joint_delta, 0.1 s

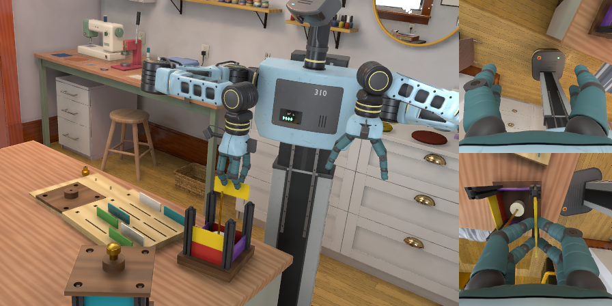R joints 99 42 -91 110 -82 92 79, 432 -124 201, 0 0 -100, -98 17 0, 0, tips 19 -6 130, 19 7 131, -19 8 130, -19 -6 130. L joints 101 53 -76 122 -72 105 -18, 370 169 277, 0 0 -100, 0 -100 0, 112, tips 19 66 131, 19 -66 131, -19 -66 131, -19 66 131. Torso joints 722. Base. Camera 1513 147 712, -90 -24 -36, -28 96 8

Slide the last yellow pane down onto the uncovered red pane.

R488502492505486487502500t500517491i500470480m500472482r500528481 B500500500
